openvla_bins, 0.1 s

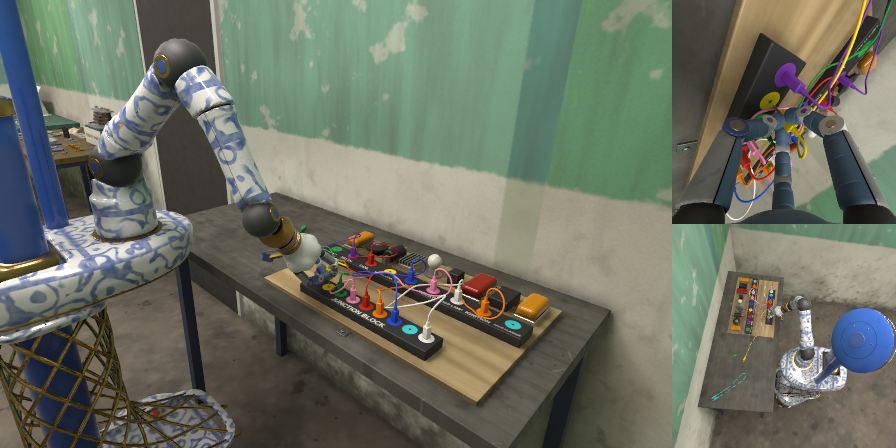R -23 116 1014, 49 50 71, 51 -83 23, 5, tips 0 -7 144, 11 3 146, -12 4 146. Base. Camera 558, 1 -93 -37

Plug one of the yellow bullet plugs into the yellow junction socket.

128 130 128 128 128 128 0 128 128 128 128 128 128 128 128 128 128 128 128
